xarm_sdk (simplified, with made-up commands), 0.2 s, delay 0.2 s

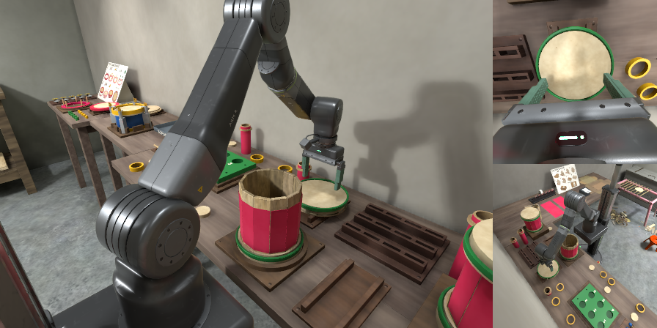R 643 70 949, 0 0 -100, -1 100 0, 110. Base. Camera -60 -371 1401, 59 67 -44, 74 -67 -2
arm.set_servo_cartesian([642.9, 70.3, 948.9, -179.8, -0.1, -179.5])
arm.set_gripper_position(850)
base.move(0.0, 0.0, 0.0)

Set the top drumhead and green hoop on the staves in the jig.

arm.set_servo_cartesian([680.6, 59.3, 941.6, -179.4, 0.8, -146.8])
arm.set_gripper_position(541)
base.move(0.0, -0.1, 0.0)
